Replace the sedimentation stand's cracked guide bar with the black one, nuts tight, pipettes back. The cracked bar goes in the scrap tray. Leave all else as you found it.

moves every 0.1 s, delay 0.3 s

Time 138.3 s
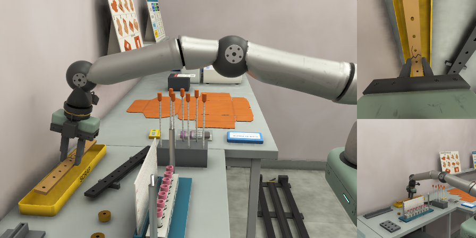C517 R427599472478597503597522487028e530529472

R500511500
R500507500
R501504500
R500502500
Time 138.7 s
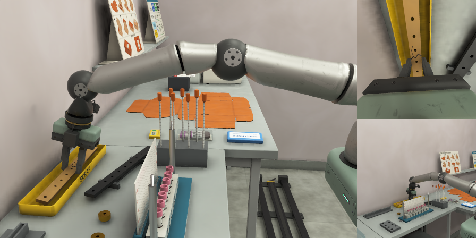C517 R427605472478597503597523487028e529532472

R500500500
hold
hold
R500500500500500500510
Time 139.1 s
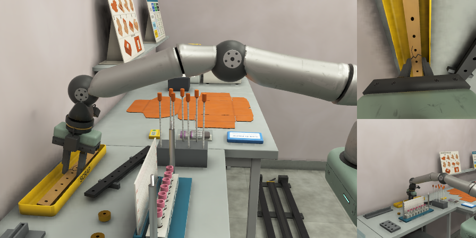C517 R427607472478597503597522487028e529532472

R500500500500500500505
hold
R500497500
R500493500
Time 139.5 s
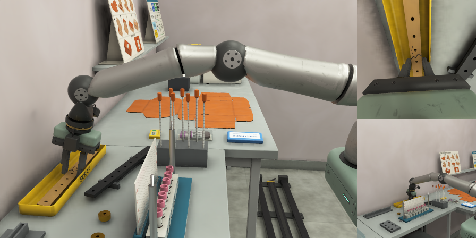C517 R427607472478597503597522487038e529532472

R500486500
R501481500
R505477501500501499500
R511476503500503498500
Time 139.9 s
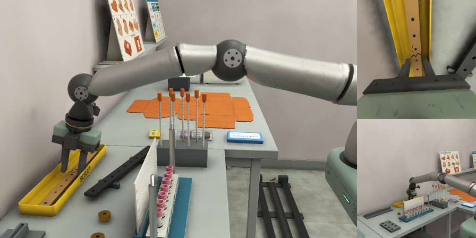C517 R427605472478597503597523487033e529531472

R520480505499505496500
R529486506499506494513
R535490507498508493500
R538491508498509493500
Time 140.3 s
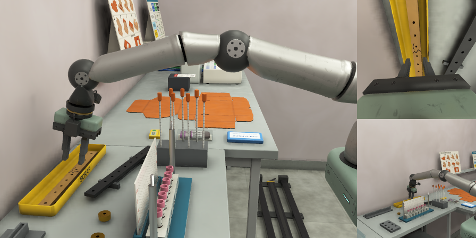C517 R431595473480598503597521484033e533521474

R539491508498508493500
R538491507498508493500
R533492506498507493500
R526494505498506494500
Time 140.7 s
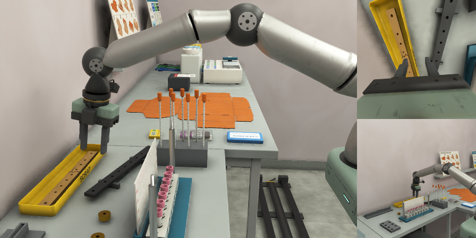C517 R446590476490599503596511473046e540506477

R518497504499504496500
R511498502499502498500
R505499500499501499500
R501499500
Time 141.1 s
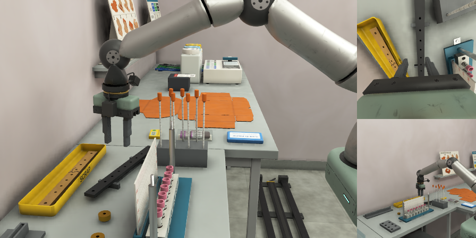C517 R459587479499600501593502463046e546498479

hold
hold
R500505500
R500511500
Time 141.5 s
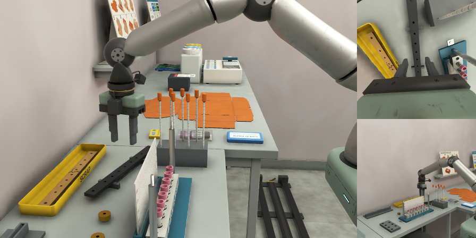C517 R461586479500600500592500462046e547497480

R500519501
R500526501
R500529500
R500527500
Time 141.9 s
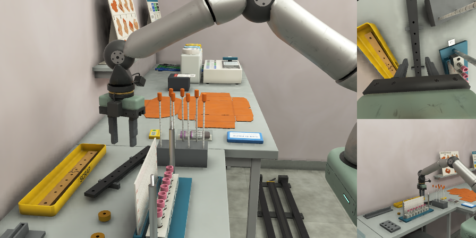C517 R461590479500600500592500462046e545499480

R500521500
R500516500
R500510500
R500506500
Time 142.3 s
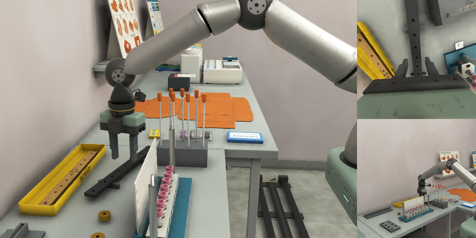C517 R461602479500600500592500462046e542503481

R500503500
hold
hold
R500499500500500500460
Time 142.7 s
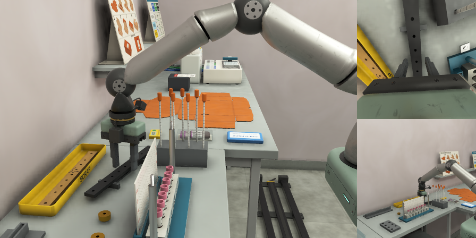C517 R461606479500600500592500462046e541505481

R500499500500500500460
R500500500500500500460
R500500500500500500490
R500500500500500500490
R500497500500500500490
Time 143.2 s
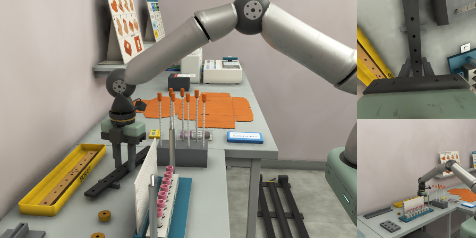C517 R461606479500600500592500462027e541505481

R500493500
R500487500
R500482499
R501475494500499500500
R502471488500498500500
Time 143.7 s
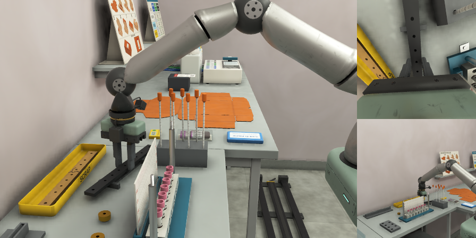C517 R461604479500600500592500462027e542503481

R505470477500496500500
R506470468500493500500
R508470462500492499500
R508470460500492499500
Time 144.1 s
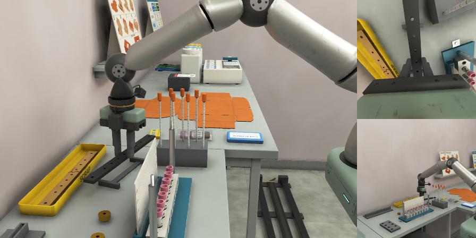C517 R462593476500600500593500464028e546497478

R508470459500492500500
R508470459500492500500
R508472461500492500500
R510474461500492500500
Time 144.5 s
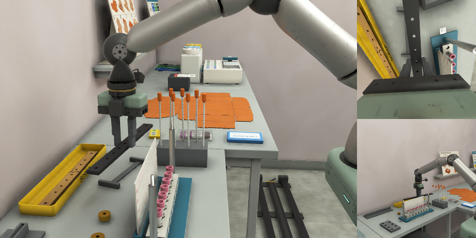C517 R465579459500600500597500475028e551490471

R517477463500494500500
R524483467500496500500
R532491472500497500500
R536497476
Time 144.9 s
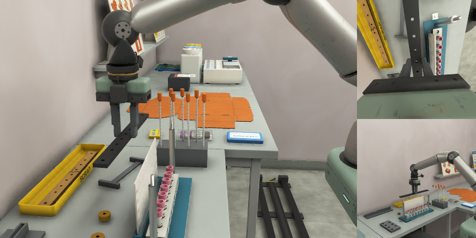C517 R470567441500600500599500487028e555485464

R533501483
R526503489
R516503494
R508502498
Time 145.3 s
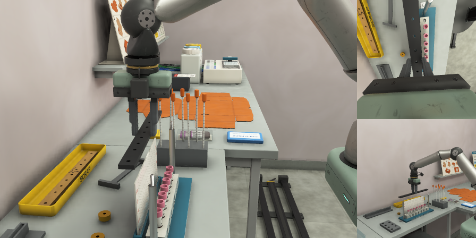C517 R486564429499600500600501490028e565477461

hold
R500500500
hold
hold
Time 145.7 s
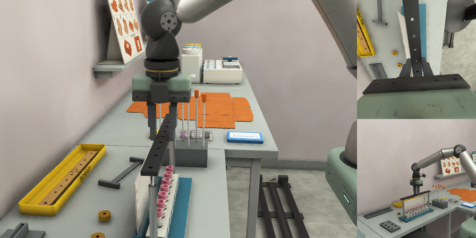C517 R490565427500600500600500490028e568475461

hold
R500501501
R500502501
R500503501
R500505500
R501506500
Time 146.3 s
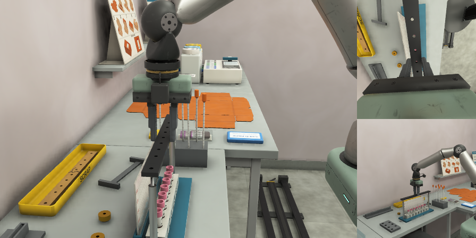C517 R490566427500600500600500490028e568475461

R501506500
R500505500
R500505500
R500505500
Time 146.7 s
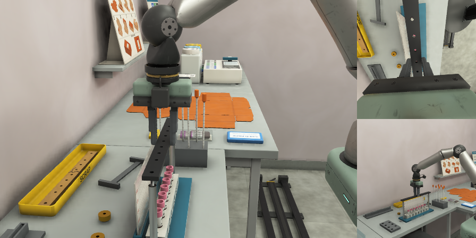C517 R490568427500600500600500490028e567476461

R500505500
R500505500
R500504500
R500502500
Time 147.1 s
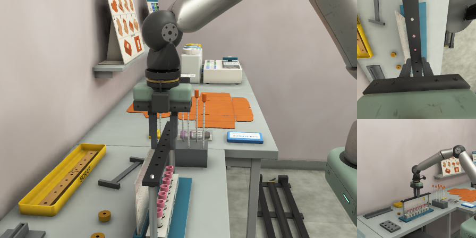C517 R490571427500600500600500490028e566476461

hold
hold
R500501500500500500510
hold
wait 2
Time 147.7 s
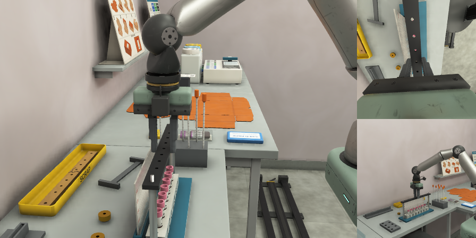C517 R490572427500600500600500490028e566476461

R500499500
R500497500
R500494500
R500490500
R497487498
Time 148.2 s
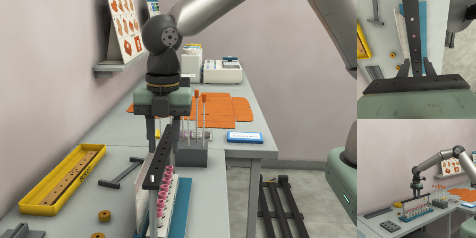C517 R490572427500600500600500490038e566476461

R491486493
R481489485
R470495476
R462500470
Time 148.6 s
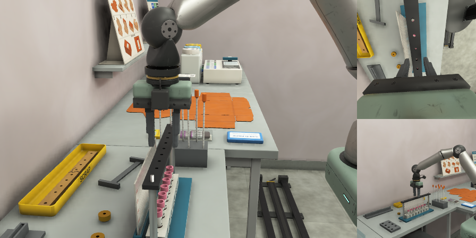C517 R489567427500600500600500490038e566476460

R460503469
R463508471
R468516474
R474526479
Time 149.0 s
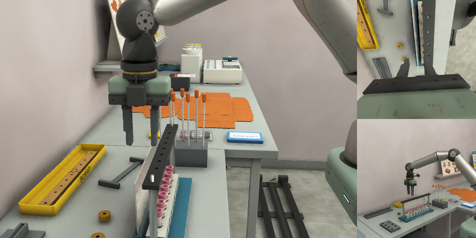C517 R476565416500600500600500490038e553488453

R480536485
R486543490
R491545493
R495544496
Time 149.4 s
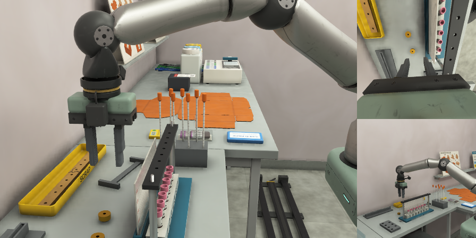C517 R463574405500600500600500490038e542505444

R498542498
R499535500
R500523500
R500512500
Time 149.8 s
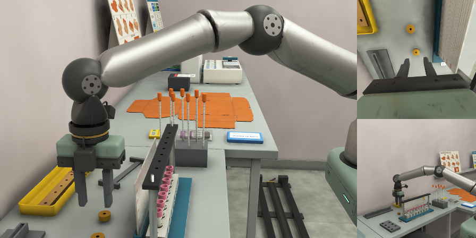C517 R459593403500600500600500490038e537515442

R500505500
hold
hold
R500502500
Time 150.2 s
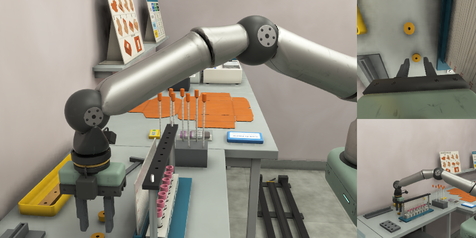C517 R459602403500600500600500490038e536517442

R500505500
R500510500
R500513500
R500511500
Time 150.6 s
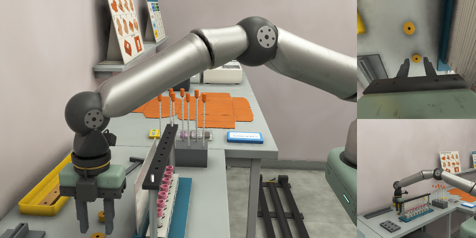C517 R459604403500600500600500490038e536518442

R500506500
R500503500
R500501500500499500462
hold
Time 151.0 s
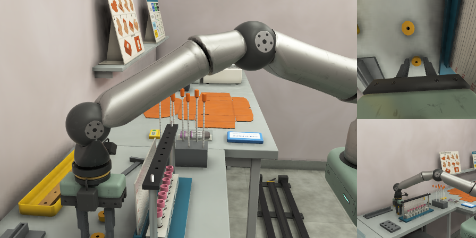C517 R459608403500600500600500490038e535520441

R500500500500500500500
hold
R500499500
R500495500
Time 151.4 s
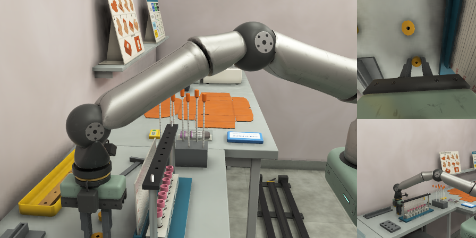C517 R459608403500600500600500491025e535520441

R500489500
R500478500
R500468500
R500461500
R501458500500499500500
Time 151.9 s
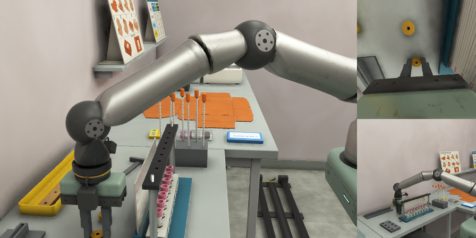C517 R459605403500600500600500491025e536518442

R503456499500495500500
R505454498500488500500
R510455496500477499500
R515457494500467499500
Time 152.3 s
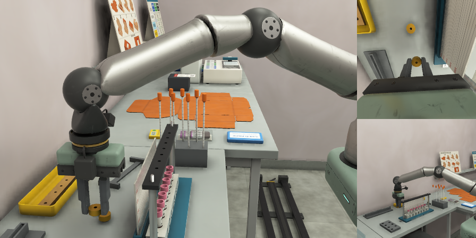C517 R459588403500600500600500492025e539510442

R520463491500460500500
R523471490500456500500
R527482489500454500500
R530493487500453500500
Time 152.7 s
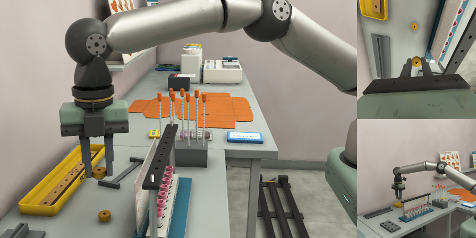C517 R464568401500600500595500532025e544501444

R532499486500453500500e511484512
R531502487500455500500e508487512
R525505490500464500500
R518506492500474499500
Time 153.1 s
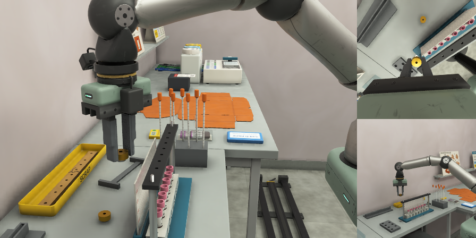C517 R477562395500600500551500586025e550493449

R509506496500486499500
R503504499500495500500
hold
hold
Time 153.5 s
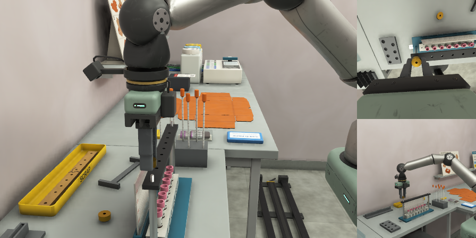C517 R487564391500600500504500600025e552490451

hold
R500501500
R500502500
R500503500
R500504500
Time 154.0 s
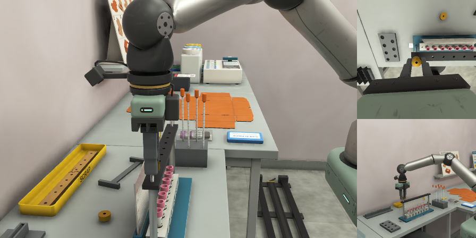C517 R487565391500600500502500600025e552490451

R500505500
R500505500
R500505500
R500504500
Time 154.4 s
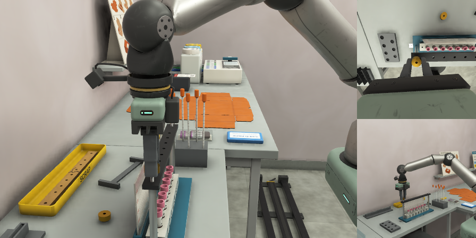C517 R487566391500600500503500600025e552490451

hold
hold
R500501500500522500500
R500501500500545500500
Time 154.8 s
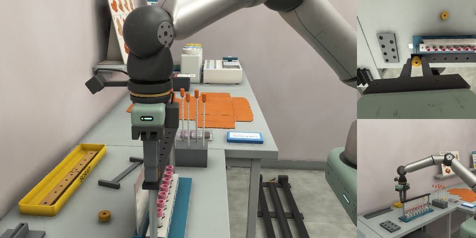C517 R487568391500600500503500600025e552490451

R500501500500553500500
R500501500500553500500
R500501500500552500500
R500501500500553500500
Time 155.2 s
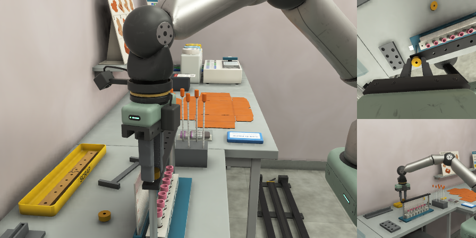C517 R487568391500600500553500585025e554489448

R500501500500553500500
R500501500500553500500
R500501501500553500500
R500501501500552500500
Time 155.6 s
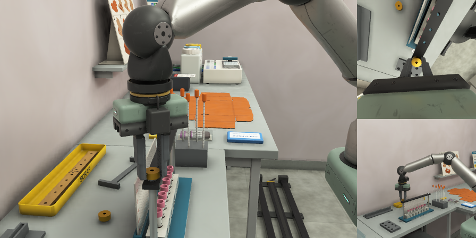C517 R487568391500600500598500520025e557487444

R500501501500553500500
R500501500500553500500
R500501500500552500500
R500501500500553500500
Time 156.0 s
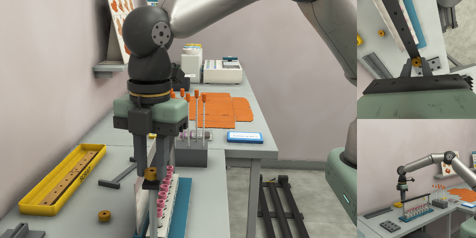C517 R487568391500600500583500443025e560486439

R500501501500553500500
R500501500500553500500
R500501500500553500500
R500501500500553500500
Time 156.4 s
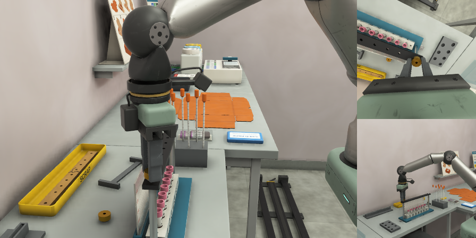C517 R487568391500600500517500401025e562485435

R500501500500552500500
R500501500500552500500
R500501500500553500500
R500501500500553500500
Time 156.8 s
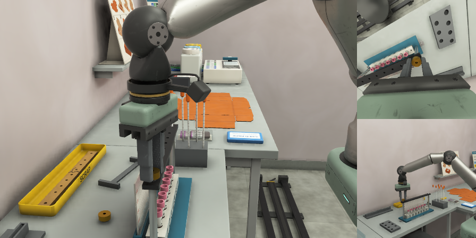C517 R487568391500600500441500420025e565485430

R500501500500553500500
R500501500500553500500
R500501500500553500500
R500500500500549500500
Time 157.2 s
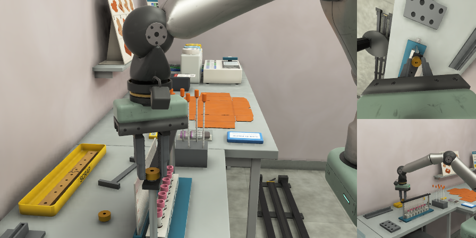C517 R487568391500600500401500487025e567486425

R500500500500530500500
R500500500500510500500
hold
hold
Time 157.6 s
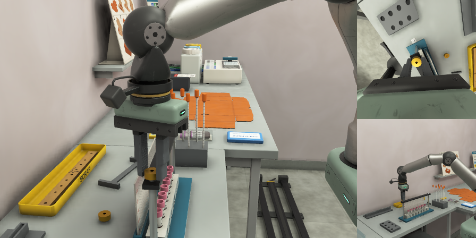C517 R487568391500600500414500551025e569487421

R499500500500500500510
R499500499500496500500
R499500499500478500500
R500500500500458500500
R500500500500449500500
